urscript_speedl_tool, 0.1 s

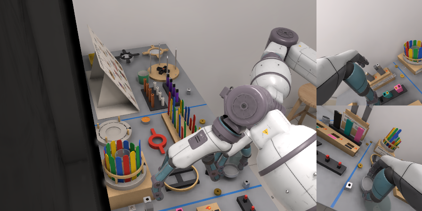R 255 932 848, 0 100 0, -96 0 -26, 53, tips 21 20 153, 30 94 154, 6 93 154. L 64 645 543, 0 100 0, 96 0 27, 119, tips 22 14 152, 30 -130 154, 6 -130 154. Base. Camera 975, 0 61 79, 100 1 0

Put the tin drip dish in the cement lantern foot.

speedl(in_tool([0.008, -0.002, -0.220, 0.00, 0.00, 0.00]), a=5) # right
rq_move(174) # right
set_thumb([0.000, 0.000, 0.000]) # right
set_index([0.000, 0.000, 0.000]) # right
set_middle([0.000, 0.000, 0.000]) # right
speedl(in_tool([0.000, 0.000, 0.000, 0.00, 0.00, 0.00]), a=5) # left
rq_move(0) # left
set_thumb([0.000, 0.000, 0.000]) # left
set_index([0.000, 0.000, 0.000]) # left
set_middle([0.000, 0.000, 0.000]) # left
set_base([0.000, 0.000, 0.00])
